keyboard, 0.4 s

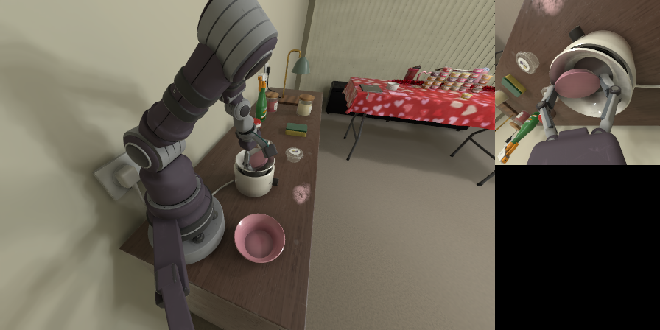R 30 299 387, 26 92 30, -61 40 -69, 67. Camera 396, 0 64 77, 100 0 0

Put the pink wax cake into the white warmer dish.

> z15
